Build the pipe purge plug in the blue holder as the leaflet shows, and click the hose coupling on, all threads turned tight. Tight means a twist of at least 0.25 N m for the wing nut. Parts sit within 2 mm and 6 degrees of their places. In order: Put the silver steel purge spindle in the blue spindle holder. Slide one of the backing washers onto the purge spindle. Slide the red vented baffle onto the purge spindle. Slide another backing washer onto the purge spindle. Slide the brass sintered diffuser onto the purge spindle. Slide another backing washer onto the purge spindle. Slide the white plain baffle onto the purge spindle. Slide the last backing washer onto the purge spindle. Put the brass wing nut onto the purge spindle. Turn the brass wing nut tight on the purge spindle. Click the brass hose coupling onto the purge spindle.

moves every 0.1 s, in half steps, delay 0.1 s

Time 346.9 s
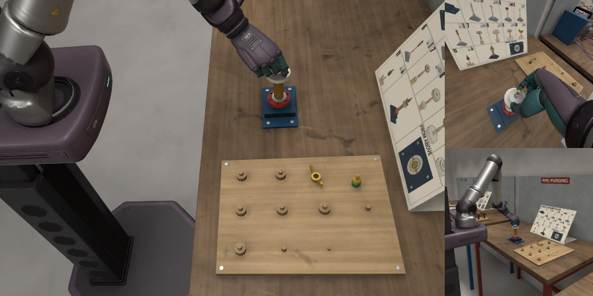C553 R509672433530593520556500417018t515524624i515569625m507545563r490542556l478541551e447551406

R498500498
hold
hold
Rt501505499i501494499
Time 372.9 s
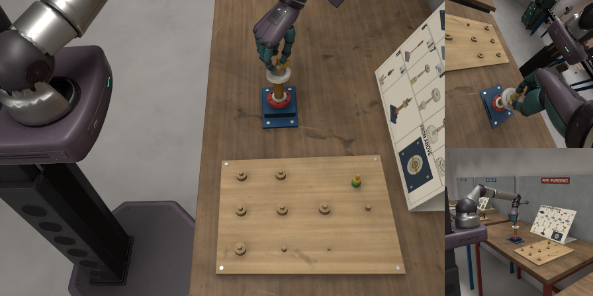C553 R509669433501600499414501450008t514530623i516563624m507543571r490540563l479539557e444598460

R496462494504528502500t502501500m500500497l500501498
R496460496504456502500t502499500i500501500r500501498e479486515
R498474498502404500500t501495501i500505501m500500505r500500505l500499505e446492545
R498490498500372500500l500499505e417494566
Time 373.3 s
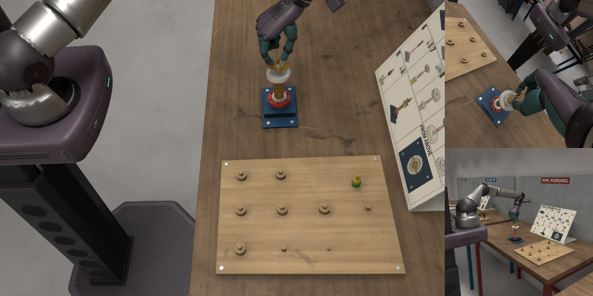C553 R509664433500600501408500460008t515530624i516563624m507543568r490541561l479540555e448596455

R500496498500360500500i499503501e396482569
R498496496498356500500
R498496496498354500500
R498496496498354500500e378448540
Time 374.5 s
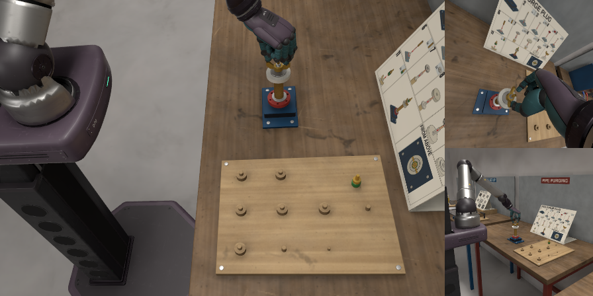C553 R509664432498600500595502468014t515526625i515568626m507543574r490540566l479539560e416557451

R498494502500432498500
R498496500502436498500
R498494500502440498500
R498494498502442498500
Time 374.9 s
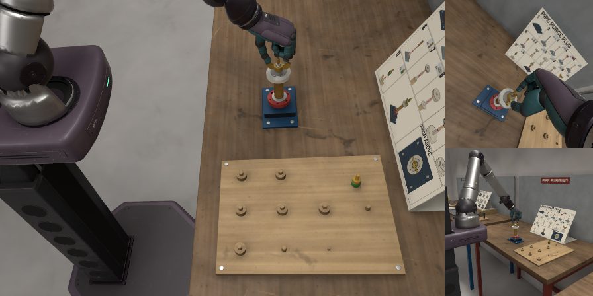C553 R509665433499600499600501508014t515526625i515568626m507543574r490540566l479539560e426544426

R498494500502444498500
R500494500502444498500
R500496498502450498500
R500516498504478500500
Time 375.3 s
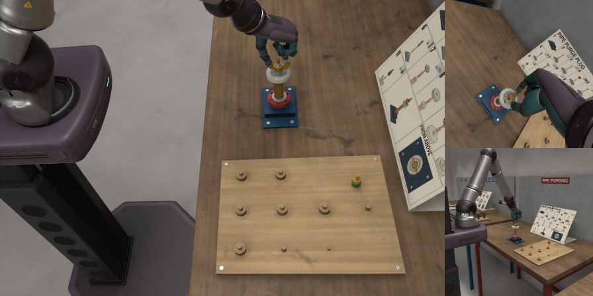C553 R509664433500600498592501539014t515526625i515568626m507543574r490540566l479539560e434542402

R498534498504512500500
R498536500502540500500
R496522502500554500500
R498504498498560498500
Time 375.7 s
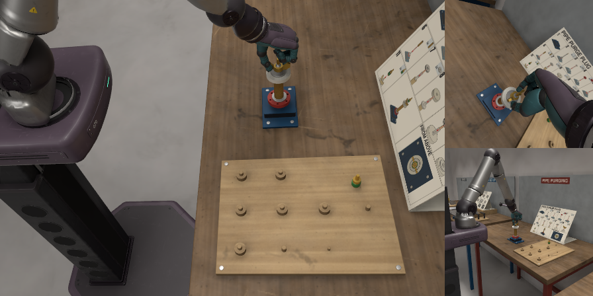C553 R509669433499600500594501534014t515526625i515568626m507543574r490540566l479539560e439544400

R500496496500562498500
R500496496498564498500
R500496496500568498500
R500494500498572498500e415574678
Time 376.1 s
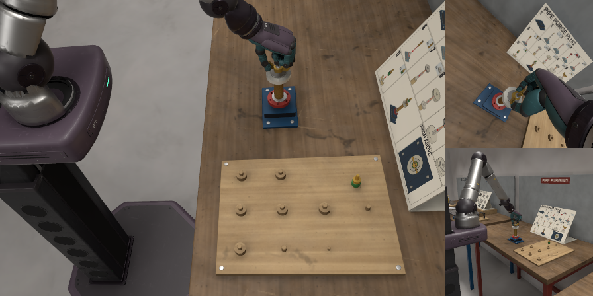C553 R509670433499600500600501499015t515526625i515568626m507543574r490540566l479539560e430546426

R500494500498574498500
R500494498498584500500e420620660
R500496496498606500500t501500500
R500494500498626498500i500500499e453672634
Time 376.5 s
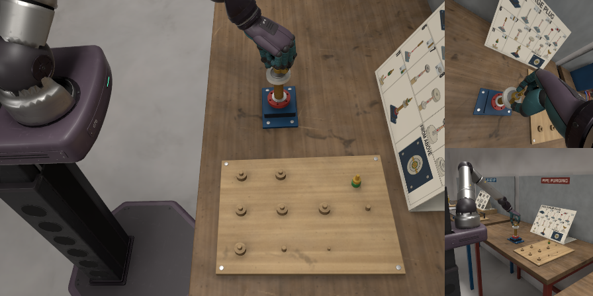C553 R509670432499600500589501455015t515526625i515568626m507543574r490540566l479539560e417559453

R500494502498638498500
R498496500498642498500
R498498494498644500500t501501499
R496500494498646502500
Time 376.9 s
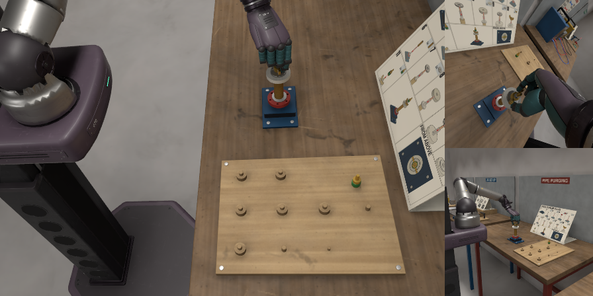C553 R509669433501600501532501405016t515525625i515568625m507543574r490540566l479539560e413585471

R496500492500646504500
R496500492500646504500i499499501
R496498492502646502500e630532430
R496498492502646502500e620522422
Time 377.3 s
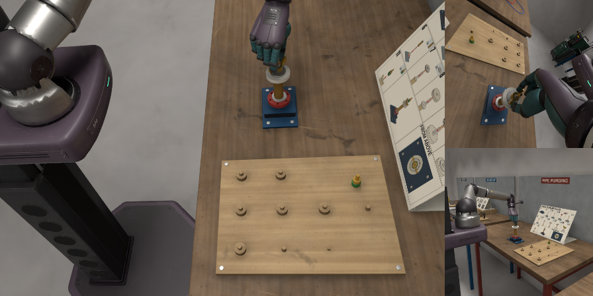C553 R509669433501600500451500413016t515525624i515568625m507543574r490540566l479539560e431597467

R498498494502646502500t502502500e604512419
R498490494504616502500
R498470494504556502500
R498462494504510502500
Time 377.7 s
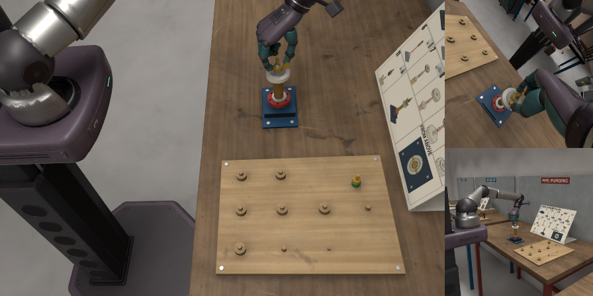C553 R509669433501600499404500471016t515525624i515567626m507543574r490540566l479539560e448600456

Ri500500499
Rt500501500
Rt499500501
Ri500501500
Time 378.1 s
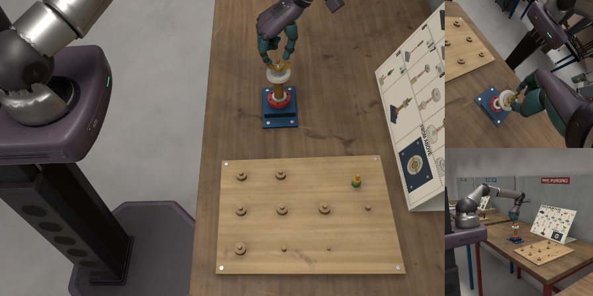C553 R509664433500600500405500470014t516527624i515567625m507544574r490540566l479539560e449597454

Rt499499500
R498498498500494500500
R498496498500478500500
R498494498500450498500
R496494500500414498500
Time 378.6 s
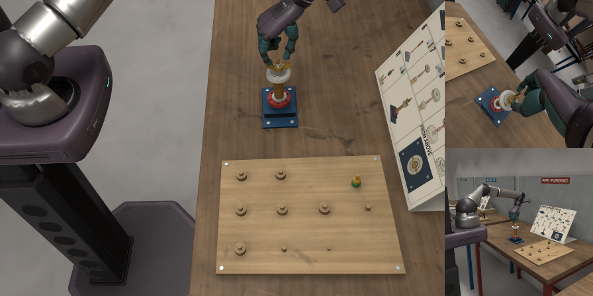C553 R509664433500600500406500466015t515526624i515568625m507544574r490540566l479539560e449597455

R496496500500386498500e419496564
R496498500498368500500
R498498498498362500500
R498496498498360500500
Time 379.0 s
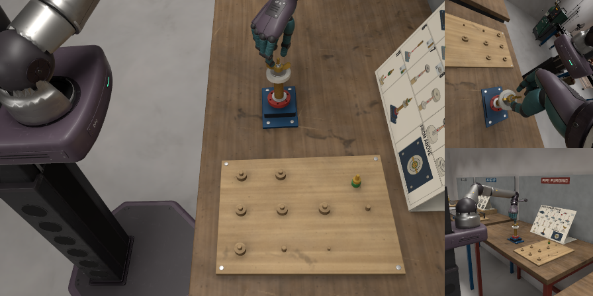C553 R509664433500600501439501421015t515526624i515568625m507544574r490540566l479539560e437595463

R498496496498360500500
R496496496498360498500
R496498498498360498500
R496498498498360498500
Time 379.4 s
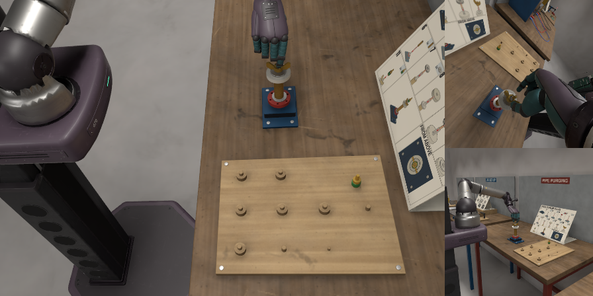C553 R509664433499600501515501401015t515525624i515568625m507544574r490540566l479539560e419586470

R496498498498362498500
R496500496500364498500
R496500496500374498500
R496498498500396496500
